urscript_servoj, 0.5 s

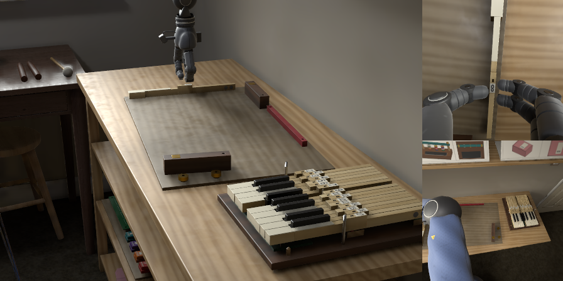R joints 98 -3 -111 73 -72 14 82, 813 201 54, 0 0 -100, 9 100 1, 14, tips 0 -19 158, 15 18 160, -15 18 160. Torso joints 678. Base. Camera 173 -1884 714, 30 88 -37, 94 -33 -1
servoj([1.7187, -0.0474, -1.9335, 1.2813, -1.2500, 0.2394, 1.4329])
rq_move(231)
set_thumb([0.000, -0.019, 0.158])
set_index([0.015, 0.018, 0.160])
set_middle([-0.015, 0.018, 0.160])
set_torso([0.678])
set_base([0.000, 0.000, 0.0000])

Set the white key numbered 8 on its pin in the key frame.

servoj([1.6990, -0.0524, -1.9406, 1.2715, -1.2400, 0.2254, 1.4301])
set_index([0.015, 0.017, 0.160])
set_base([0.000, 0.000, -0.0002])
